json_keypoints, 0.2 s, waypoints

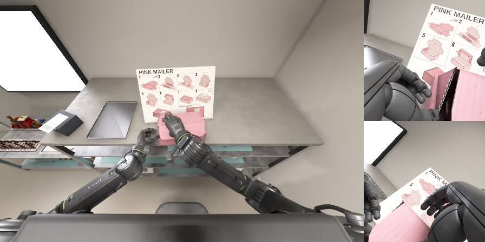R 443 64 1009, 54 31 -78, 68 39 62, 54, tips 14 4 104, 18 71 105, 3 71 105, -11 71 102, -24 74 92. L 446 129 948, 60 -63 -49, -77 -62 -15, 18, tips 13 -24 105, 17 -55 105, 3 -55 105, -10 -55 102, -23 -57 92. Base. Head 0 52. Camera 126 1 1453, 62 0 -78, 0 -100 0
{"right": {"points": [378.7, 26.8, 1102.8, 417.8, 49.3, 985.6, 468.4, 78.4, 1031.6], "thumb": [13.9, 4.3, 104.5], "index": [17.7, 71.1, 105.2], "middle": [3.4, 71.2, 105.1], "ring": [-10.6, 71.3, 102.1], "little": [-23.6, 73.6, 92.1]}, "left": {"points": [373.2, 203.8, 1007.6, 431.0, 116.9, 945.5, 460.2, 140.5, 951.2], "thumb": [12.8, -24.3, 105.0], "index": [17.3, -55.0, 105.5], "middle": [3.0, -54.5, 105.2], "ring": [-10.5, -55.0, 102.0], "little": [-23.0, -56.8, 91.8]}, "base": [0.0, 0.0, 0.000], "head": [0.001, 0.902]}

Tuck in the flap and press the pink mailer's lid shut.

{"right": {"points": [380.0, 23.1, 1091.9, 427.9, 50.4, 979.5, 473.4, 76.7, 1028.0], "thumb": [11.8, 7.8, 104.2], "index": [17.8, 70.5, 105.2], "middle": [3.4, 71.0, 105.2], "ring": [-10.6, 71.2, 102.2], "little": [-23.5, 73.6, 92.1]}, "left": {"points": [373.0, 203.6, 1005.3, 428.2, 115.0, 942.1, 462.3, 142.5, 948.9], "thumb": [1.8, -17.3, 104.7], "index": [17.3, -55.4, 105.3], "little": [-23.0, -56.7, 91.8]}, "base": [0.1, 0.0, 0.000]}
